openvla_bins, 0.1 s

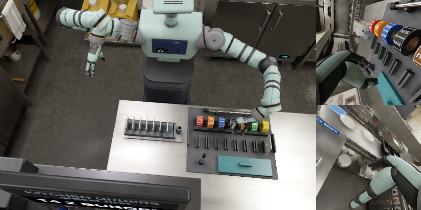R -259 -163 1115, 0 50 87, -45 77 -44, 81, tips 13 -10 103, 18 89 104, 3 90 105. L 382 135 1222, -9 87 49, 99 10 -1, 17, tips 13 -24 105, 20 -54 106, 5 -54 105. Base. Camera 1249, 0 -50 -87

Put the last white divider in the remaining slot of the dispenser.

128 128 128 128 128 128 255 128 128 128 128 128 128 128 128 128 147 131 127 128 128 128 54 128 128 128 128 128 128 128 128 128 128 128 128
